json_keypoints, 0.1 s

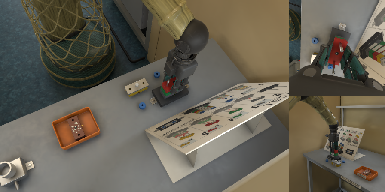R 907 -21 85, 1 0 -100, 98 -18 1, 33. Camera 1110 -380 760, -30 32 -90, 63 77 7
{"arm": {"points": [906.7, -21.4, 205.3, 881.0, -16.5, 85.2, 933.6, -26.3, 85.4]}}

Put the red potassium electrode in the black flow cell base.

{"arm": {"points": [907.9, -21.0, 204.1, 887.3, -17.2, 84.1, 928.9, -24.9, 84.2]}}
